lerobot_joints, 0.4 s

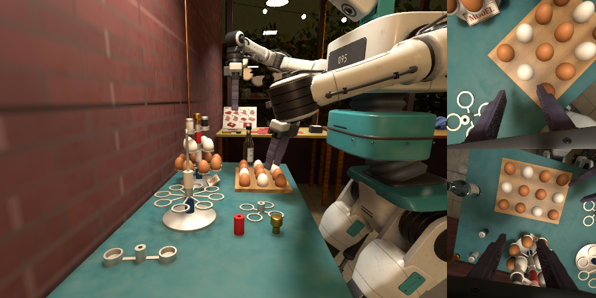R joints 115 55 -98 102 -74 100 -133, 441 -280 308, 0 -1 -100, 0 100 -1, 56. L joints 73 0 -92 111 -122 89 70, 311 -111 112, 21 -18 -96, -65 -76 0, 56. Torso joints 291. Base. Camera 483 698 339, 1 -98 -21, -100 0 -1
{"right_j1.pos": 114.8, "right_j2.pos": 54.9, "right_j3.pos": -97.8, "right_j4.pos": 102.0, "right_j5.pos": -73.6, "right_j6.pos": 99.6, "right_j7.pos": -132.5, "right_grip.pos": 44, "left_j1.pos": 72.6, "left_j2.pos": 0.0, "left_j3.pos": -91.6, "left_j4.pos": 111.4, "left_j5.pos": -121.8, "left_j6.pos": 89.5, "left_j7.pos": 69.7, "left_grip.pos": 44, "t1.pos": 291.3, "forward.pos": 0.0, "left.pos": 0.0, "turn_left.pos": 0.0}

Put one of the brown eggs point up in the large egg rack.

{"right_j1.pos": 114.8, "right_j2.pos": 54.9, "right_j3.pos": -97.8, "right_j4.pos": 102.0, "right_j5.pos": -73.6, "right_j6.pos": 99.5, "right_j7.pos": -132.5, "right_grip.pos": 44, "left_j1.pos": 69.6, "left_j2.pos": -8.6, "left_j3.pos": -95.1, "left_j4.pos": 106.7, "left_j5.pos": -124.1, "left_j6.pos": 89.6, "left_j7.pos": 72.9, "left_grip.pos": 44, "t1.pos": 291.4, "forward.pos": -0.1, "left.pos": 0.0, "turn_left.pos": 0.0}
